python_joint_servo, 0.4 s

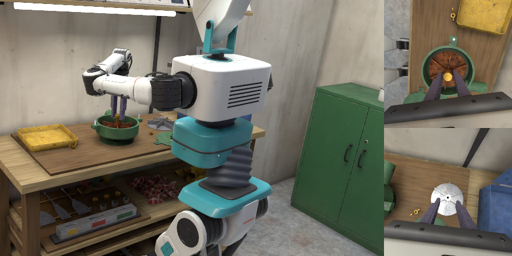R joints 66 51 -65 106 -122 85 53, 552 -259 115, 41 -2 -91, -5 -100 0, 50. L joints 81 10 -76 68 -103 98 158, 540 41 122, 0 0 -100, 98 22 0, 34. Torso joints 318. Base. Camera -802 1047 708, 63 -70 -34, -71 -70 12
right.servo_j([1.156, 0.893, -1.138, 1.852, -2.127, 1.483, 0.926])
right.gripper.move(0.050)
left.servo_j([1.419, 0.173, -1.321, 1.179, -1.796, 1.716, 2.762])
left.gripper.move(0.034)
torso.move(0.318)
base.move(0.000, 0.000, 0.000)

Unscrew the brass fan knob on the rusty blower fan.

left.servo_j([1.445, 0.179, -1.367, 1.179, -1.754, 1.690, 1.945])
